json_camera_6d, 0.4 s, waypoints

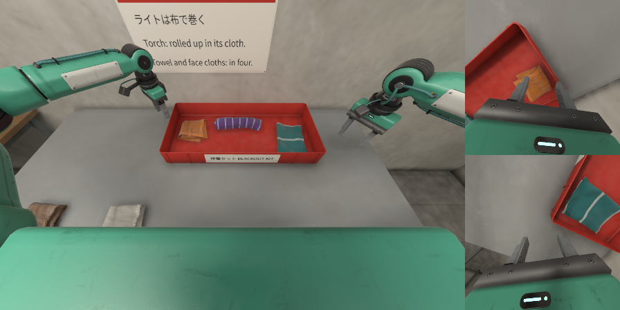R 414 -62 538, 0 58 82, -57 -67 47, 60. L -299 -185 663, 1 58 82, -71 -57 41, 56. Base. Head 0 55. Camera 627, 0 -57 -82
{"right": {"position": [0.414, -0.062, 0.538], "rotation": [-0.819, 0.470, -0.330, -0.574, -0.669, 0.472], "gripper": 0.060}, "left": {"position": [-0.299, -0.185, 0.663], "rotation": [-0.700, 0.588, -0.405, -0.714, -0.566, 0.412], "gripper": 0.056}, "base": [0.000, 0.000, 0.000], "head": [0.000, 0.960]}

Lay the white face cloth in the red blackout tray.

{"right": {"position": [0.414, -0.062, 0.538], "rotation": [-0.819, 0.470, -0.329, -0.574, -0.669, 0.472], "gripper": 0.060}, "left": {"position": [-0.377, -0.082, 0.589], "rotation": [-0.700, 0.585, -0.409, -0.714, -0.571, 0.405], "gripper": 0.056}, "base": [0.000, 0.000, 0.000], "head": [0.001, 0.959]}
